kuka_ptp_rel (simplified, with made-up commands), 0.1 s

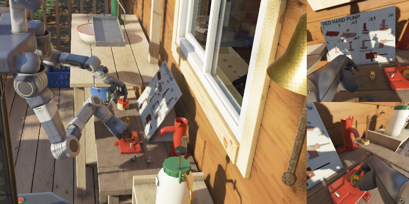R joints 21 28 -82 94 -21 -91 130, 499 -41 52, 49 29 -82, 52 -86 0, 4, tips 15 33 124, 16 58 126, 6 45 63, -10 43 56, -22 42 51. L joints 72 56 -98 115 32 -61 74, 482 176 128, 12 -40 -91, -96 -29 0, 16, tips 15 -25 124, 15 -69 125, 6 -44 74, -10 -40 66, -22 -39 59. Torso joints 553. Base. Camera 243 -1718 1132, 19 86 -47, 98 -18 6

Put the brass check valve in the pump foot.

R: PTP_REL {A1 0.31, A2 -0.25, A3 -0.16, A4 -0.59, A5 -0.22, A6 0.76, A7 0.16}
R: GRIP(0.0)
